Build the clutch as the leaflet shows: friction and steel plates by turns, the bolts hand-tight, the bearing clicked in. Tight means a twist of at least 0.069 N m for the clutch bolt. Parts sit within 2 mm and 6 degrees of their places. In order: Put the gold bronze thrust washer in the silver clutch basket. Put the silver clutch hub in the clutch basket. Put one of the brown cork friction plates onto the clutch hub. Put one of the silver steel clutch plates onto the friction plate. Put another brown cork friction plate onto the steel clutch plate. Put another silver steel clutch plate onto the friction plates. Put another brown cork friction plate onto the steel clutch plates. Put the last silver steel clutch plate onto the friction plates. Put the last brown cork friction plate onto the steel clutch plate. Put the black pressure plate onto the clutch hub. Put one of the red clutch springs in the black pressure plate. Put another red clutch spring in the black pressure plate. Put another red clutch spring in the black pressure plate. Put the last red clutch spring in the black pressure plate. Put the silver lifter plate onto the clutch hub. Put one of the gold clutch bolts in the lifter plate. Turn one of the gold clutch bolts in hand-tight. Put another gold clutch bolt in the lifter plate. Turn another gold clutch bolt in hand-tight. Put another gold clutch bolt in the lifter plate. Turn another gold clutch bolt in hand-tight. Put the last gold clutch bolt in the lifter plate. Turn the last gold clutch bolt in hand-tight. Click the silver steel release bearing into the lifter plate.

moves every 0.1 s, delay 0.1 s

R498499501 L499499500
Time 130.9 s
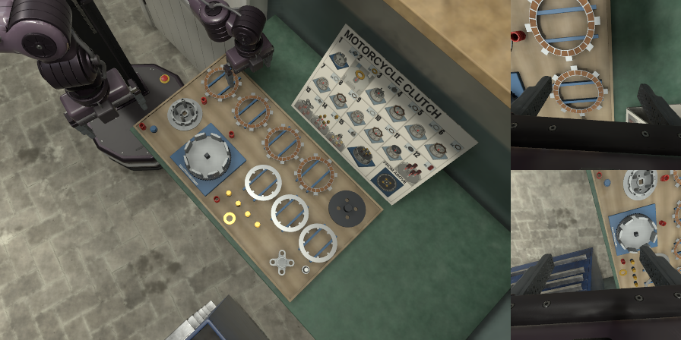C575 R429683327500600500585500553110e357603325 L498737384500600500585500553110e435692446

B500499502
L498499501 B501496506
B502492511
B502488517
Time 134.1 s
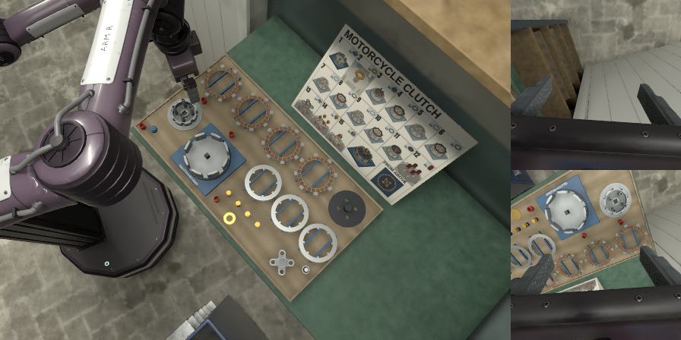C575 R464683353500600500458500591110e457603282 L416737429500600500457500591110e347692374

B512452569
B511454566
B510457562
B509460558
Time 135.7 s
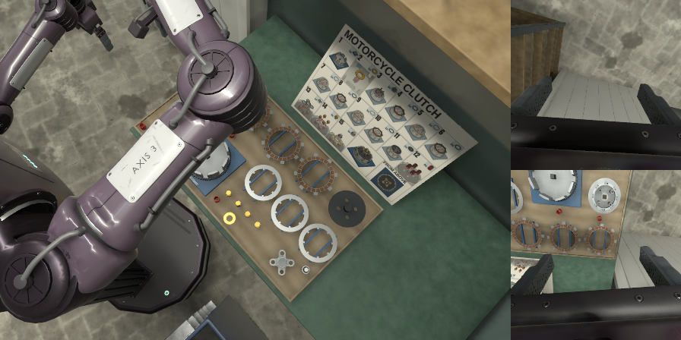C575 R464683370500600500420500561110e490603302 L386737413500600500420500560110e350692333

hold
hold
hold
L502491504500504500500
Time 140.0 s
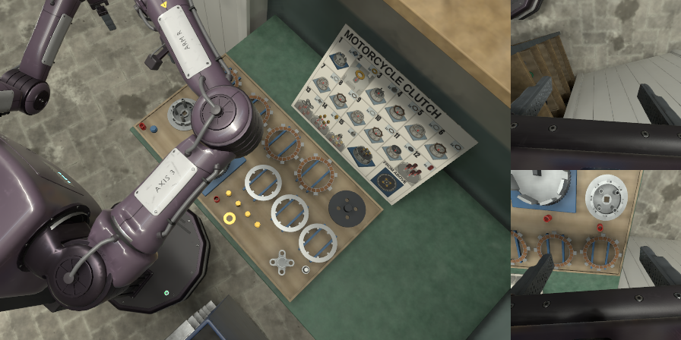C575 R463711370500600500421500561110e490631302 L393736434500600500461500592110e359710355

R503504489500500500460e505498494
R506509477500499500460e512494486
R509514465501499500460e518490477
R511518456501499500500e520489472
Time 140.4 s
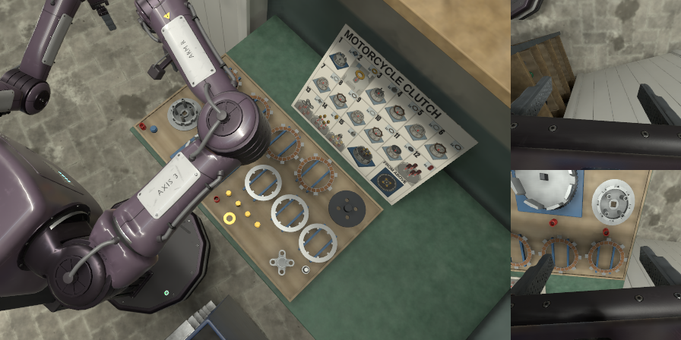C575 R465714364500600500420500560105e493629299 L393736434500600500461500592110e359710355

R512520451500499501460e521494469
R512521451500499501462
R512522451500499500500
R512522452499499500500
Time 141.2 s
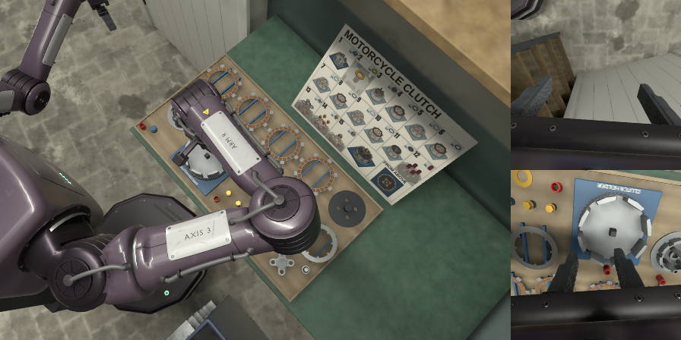C575 R475733322500600500418500557045e511633268 L393736434500600500461500592110e359710355

R512524453500499500500
R511524454500498500500e505519454
R511525455e501524451
R511526456e497525450
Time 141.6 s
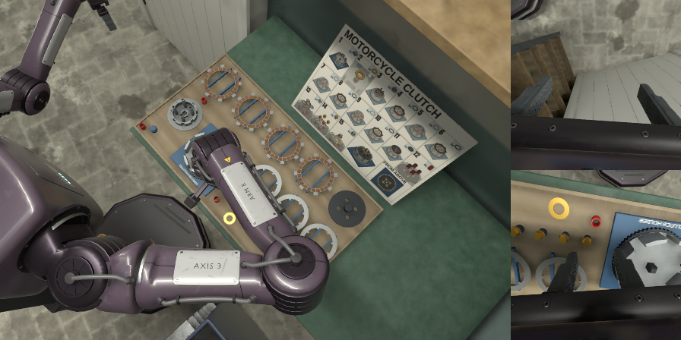C575 R481746299500600500417499555045e514643242 L393736434500600500461500592110e359710355

R509524462500499499500e494518459
R507520470e493510471
R504516482e495508484
R502512491
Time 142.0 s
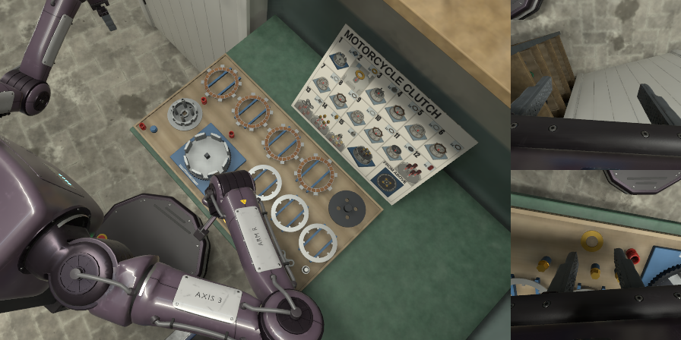C575 R484754286500600500416500554045e512648228 L393736433500600500461500592110e359710356

R501506496
hold
hold
hold
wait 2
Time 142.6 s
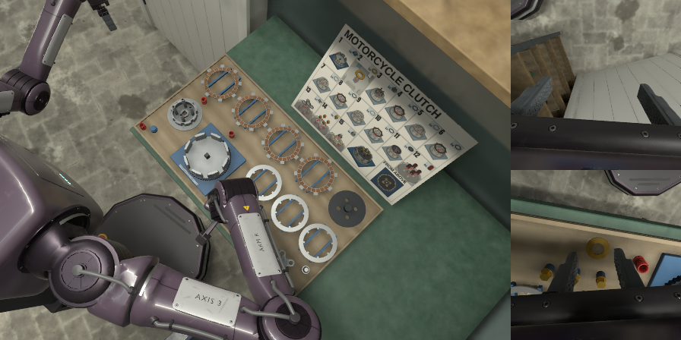C575 R485757285500600500416500554045e511650226 L393736434500600500461500592110e359710355

R498499500
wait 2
R499499499
hold
R499500500
R498505500
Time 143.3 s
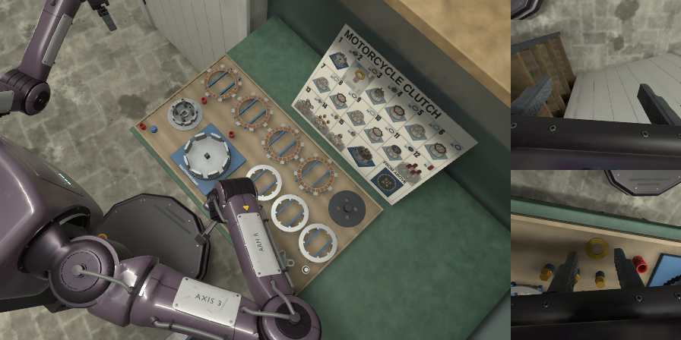C575 R485756285500600500416500554045e511650226 L393736434500600500461500592110e359710355

R498509499
R499510499500499500500
R499510499
R499507499500500500500
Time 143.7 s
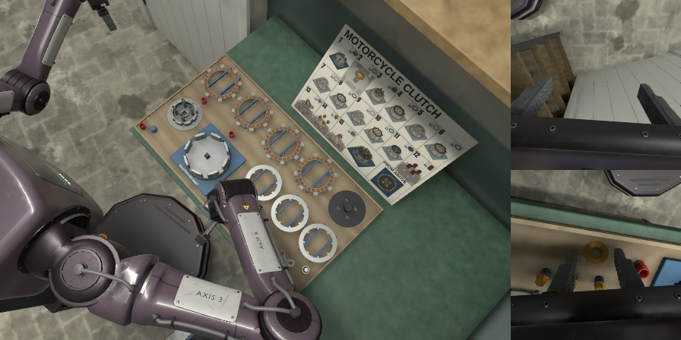C575 R484760285500600500416500554045e512651228 L393736434499600500461500592110e359710355

R499504500
R499502499
hold
hold
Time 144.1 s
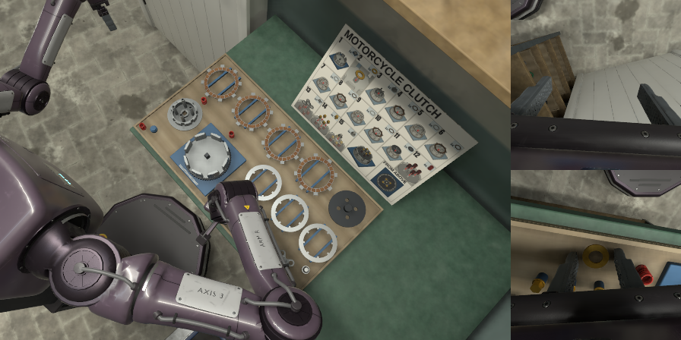C575 R484762285500600500416500554045e512652229 L393736434500600500461500592110e359710355

R499499499500500500460
R499499499500500500460
R499500500500500500460
hold
R500499500500500500460
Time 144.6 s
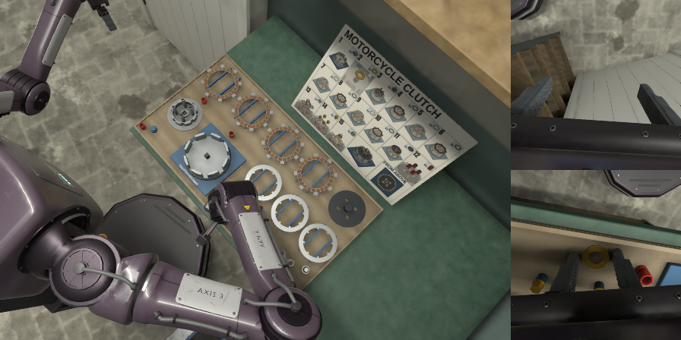C575 R484762285500600500416500554035e512652229 L393736434500600500461500592110e359710355

R499499499500500500490
R499500499500500500490
R499500499500500500490
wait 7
R500500499
hold
hold
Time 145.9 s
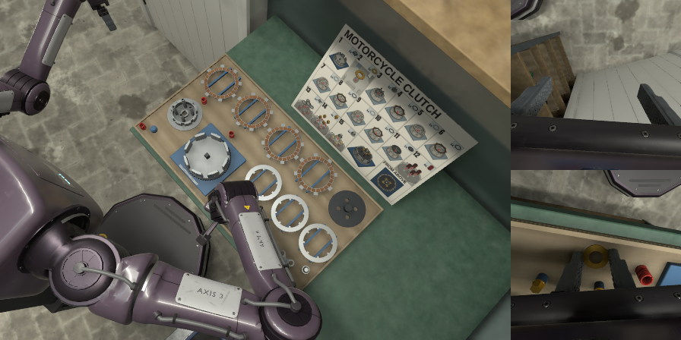C575 R484762285500600500416500554033e512652229 L393736434500600500461500592110e359710355

R500492499
R499483501500499500500
R495474510500494500500
R491469520500488500500
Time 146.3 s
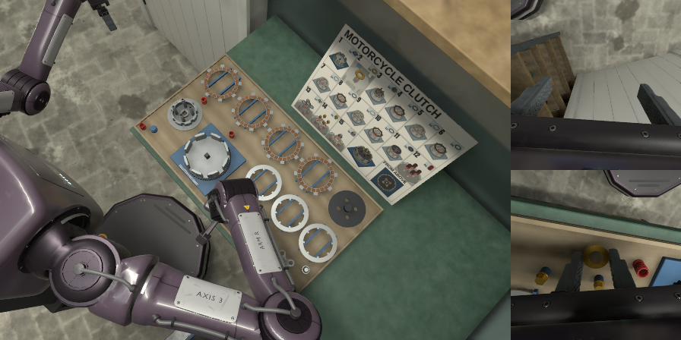C575 R484757285500600500415500552033e511651227 L393736434499600500461500592110e359710355

R486471531500481500500
R483477540500476500500
R481484545500473500500
R481490546500472500500
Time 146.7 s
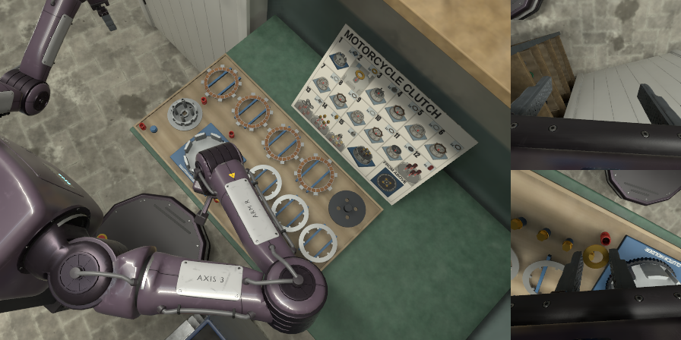C575 R478746301500600500403499524033e514648240 L393736434499600500461500592110e359710355

R481495546500472499500
R481499544500474500500e491496557
R484504538501477500500
R488507530501482500500
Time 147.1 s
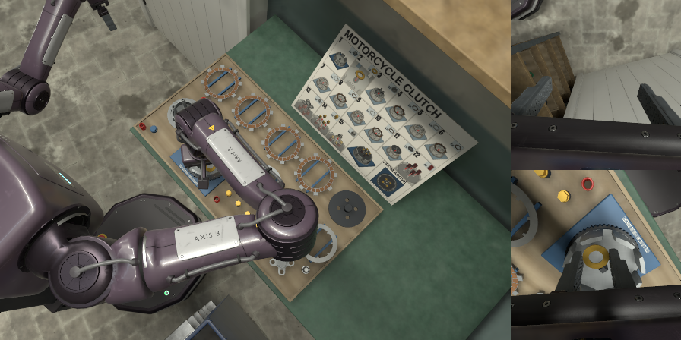C575 R471745321500600499402500482033e513646266 L393736434499600500461500592110e359710355

R492509517501489500500
R496509507501495500500
R499506501
hold
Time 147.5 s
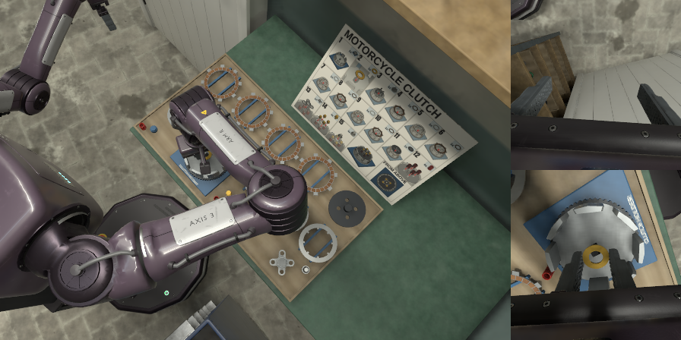C575 R468749328500600500405500468033e510648276 L393736434500600500461500592110e359710355

R500499499500500500500
R500499499
R500500499
R500503499
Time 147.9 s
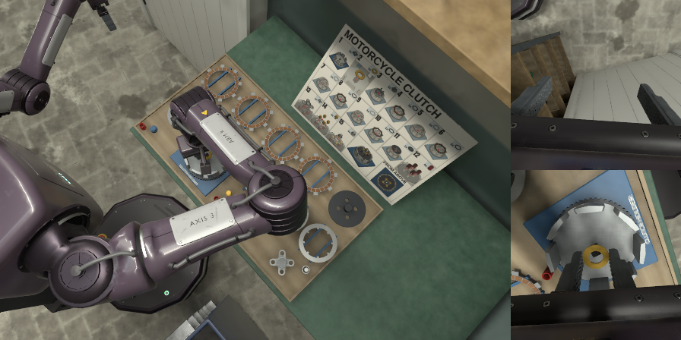C575 R468749328500600500405500468033e510648276 L393736434500600500461500592110e359710355

R500506499
R500507499
R500507499
R500509499
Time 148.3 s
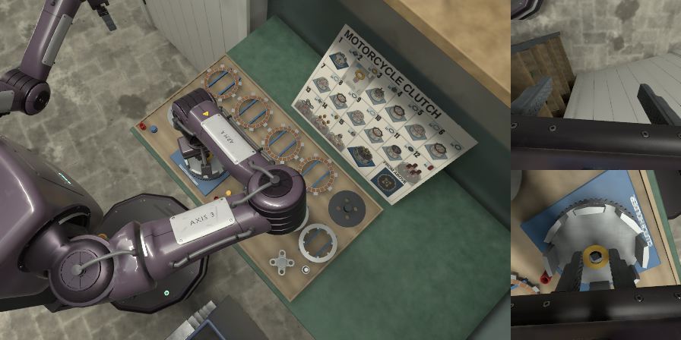C575 R468752328500600500405500468033e509649277 L393736434500600500461500592110e359710355

R500511499
R499509499
R499505499500500500514
R500502499500500500508
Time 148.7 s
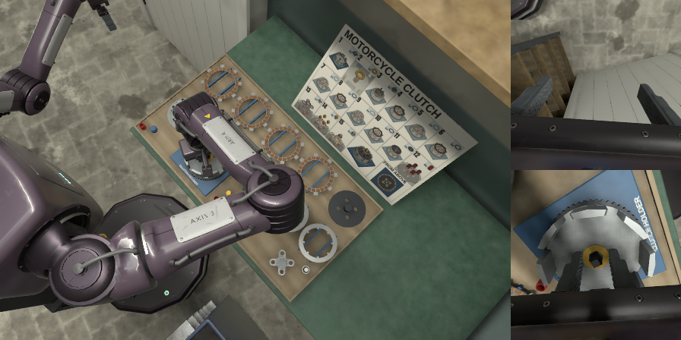C575 R468756328500600500405500468033e509652278 L393736434500600500461500592110e359710355

hold
hold
hold
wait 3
R499489499500499500500
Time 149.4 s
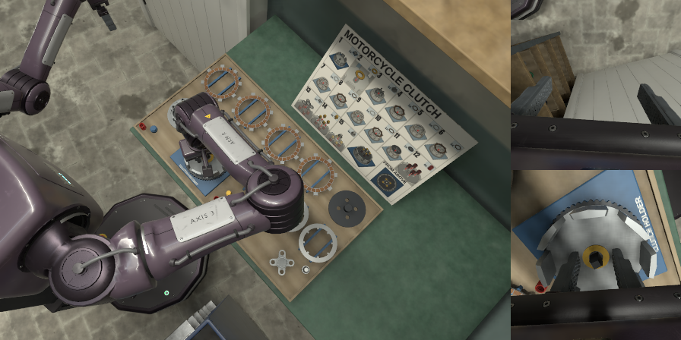C575 R468756328500600500405500468041e509652277 L393736434500600500461500592110e359710355

R497477502500497500500
R493468512500488500500e496480512
R487465523500477500532
R481473534500467500500
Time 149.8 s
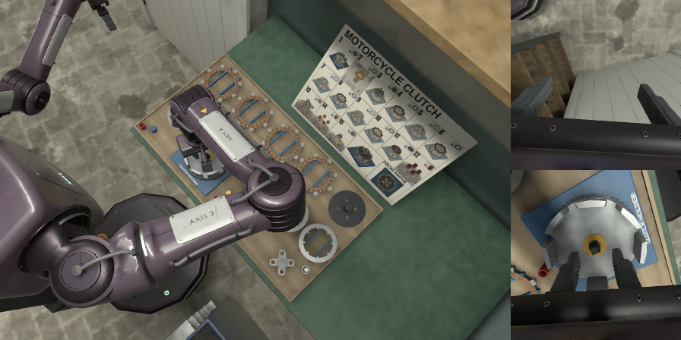C575 R467748331500600500408500460041e509647279 L393736434499600500461500592110e359710355

R477485541500459500500
R475495544500456499500e470490543
R475501543500457500500e464492543
R479505537500462500500
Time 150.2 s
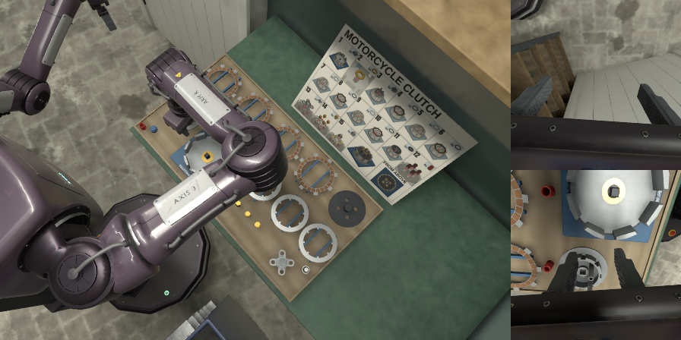C575 R458740348500600500446500416053e499641295 L393736434500600500461500592110e359710355

R483506530501469500500
R489505520501479500500
R494503511501488500500
R498501504501494500500
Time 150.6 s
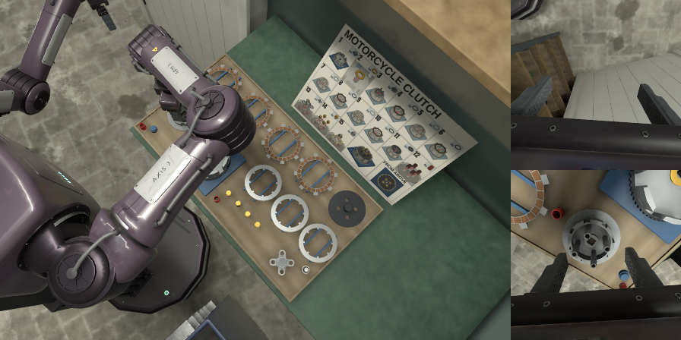C575 R450743363500600499492499400073e486640308 L393736434500600500461500592110e359711355

hold
hold
hold
hold
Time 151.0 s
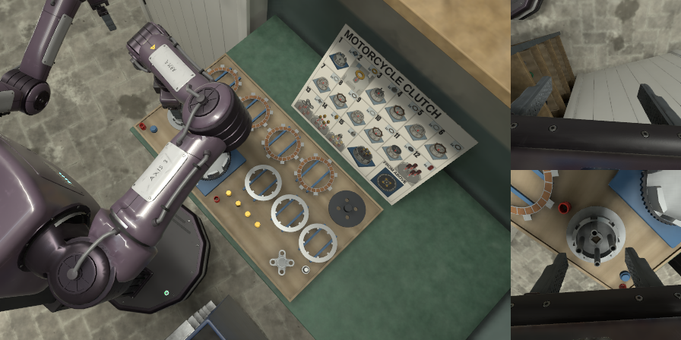C575 R449743364500600500495500400073e485640308 L393736434500600500461500592110e359711355

hold
hold
R501499497
hold
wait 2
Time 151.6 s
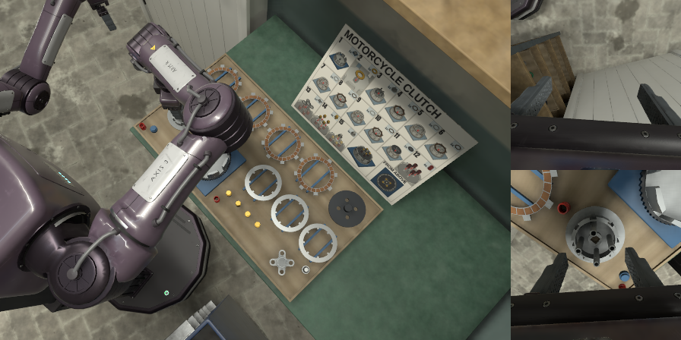C575 R449743364500600500495500400073e486640308 L393736434500600500461500592110e359711355

R500509499
R500518499
R499521498
R500519498
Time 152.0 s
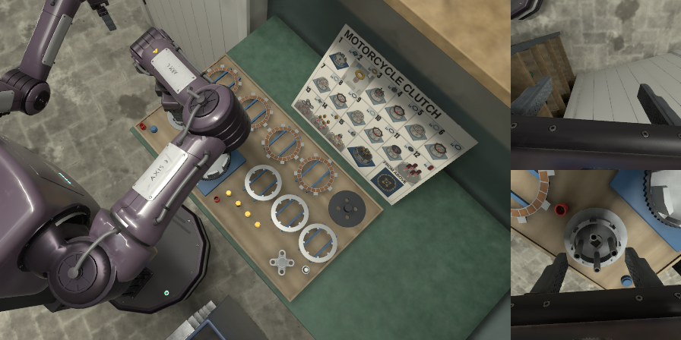C575 R449749364500600500495500400073e485643309 L393736434500600500461500592110e359711355

R500514498
R500508499
R500504498
hold
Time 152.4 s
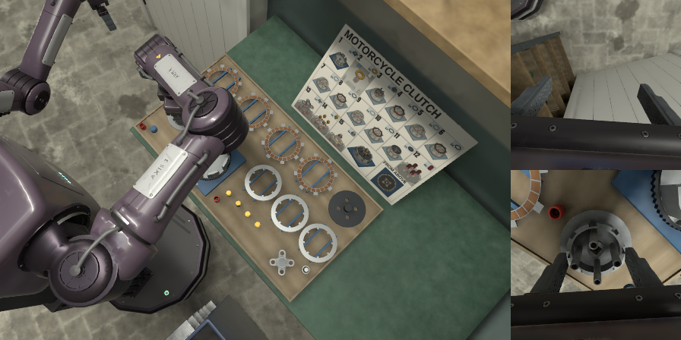C575 R449754364500600500495500400073e484647310 L393736434500600500461500592110e359711355

hold
R500499499500500500460
R500499499500500500460
R500499499500500500460
R500499498500500500460
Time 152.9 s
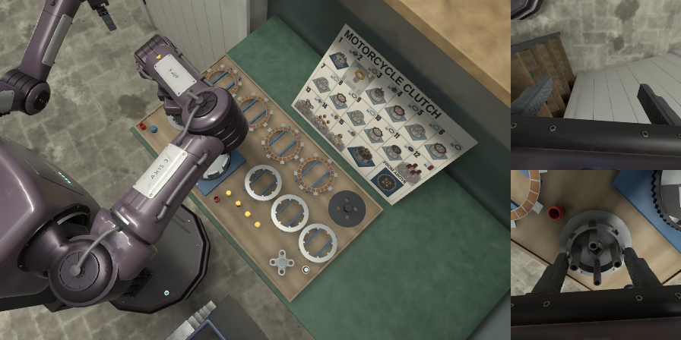C575 R449754364500600500495500400059e484647310 L393736434500600500461500592110e359711355

R500499498500500500460
R500499498500500500490
R500499498501500500490
R500499498501500500490
R500500498500500500500
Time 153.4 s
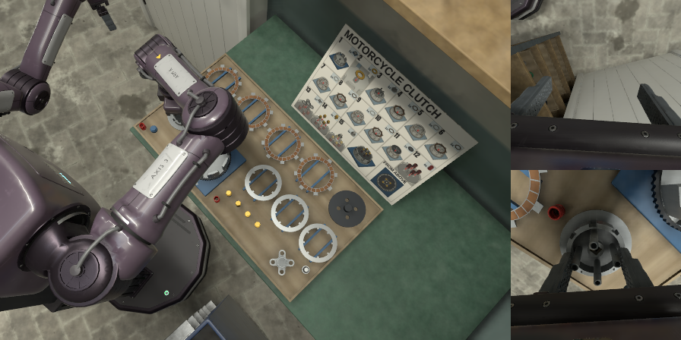C575 R449754364500600500495500400059e484647310 L393736434500600500461500592110e359711355

hold
hold
hold
hold
R500492498
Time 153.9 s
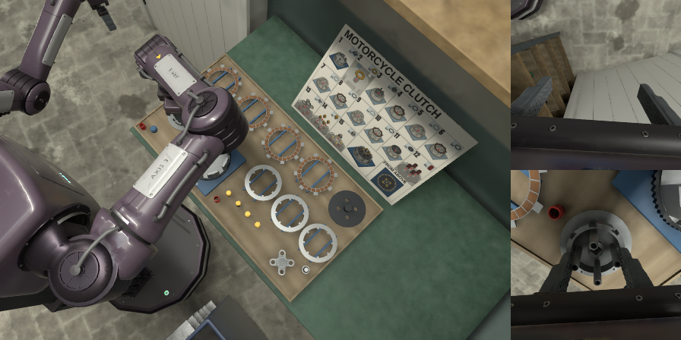C575 R449754364500600500495500400059e484647310 L393736434500600500461500592110e359711355

R501484498
R503472495e506481495
R506465488
R511464479
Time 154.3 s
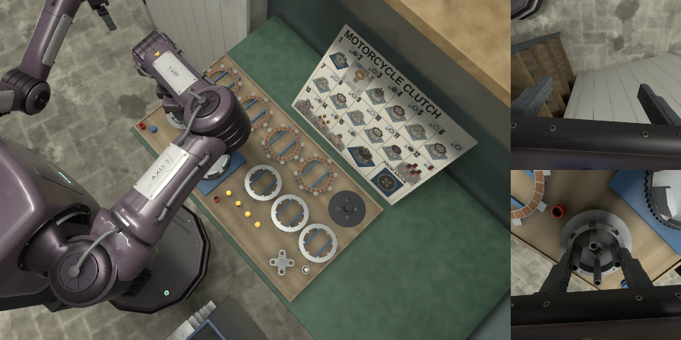C575 R450748363500600500495500400059e486643308 L393736434500600500461500592110e359711355

R516469469
R521478461
R522487458
R522495458e524493466
